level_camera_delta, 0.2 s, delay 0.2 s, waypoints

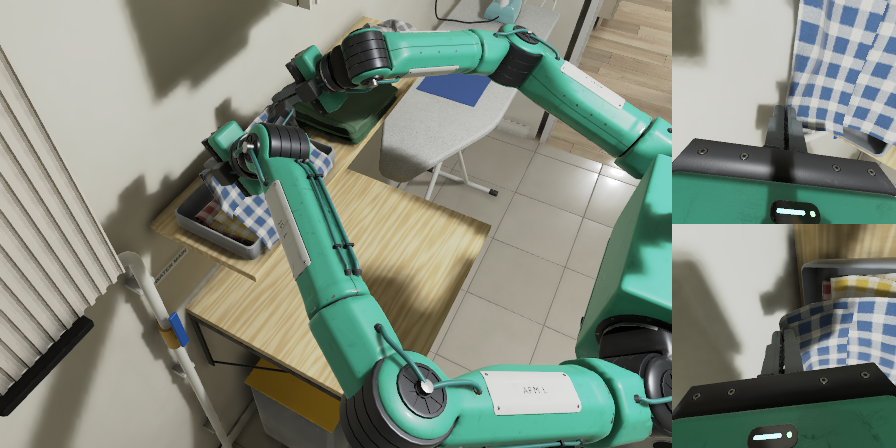R -109 637 836, -74 61 27, 53 79 -31, 3. L -210 636 657, -60 62 50, 55 78 -31, 3. Base. Camera 1110, -1 77 64, 100 1 0

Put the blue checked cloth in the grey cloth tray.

R475515514497500495503 L477515514498500496502 B500500500
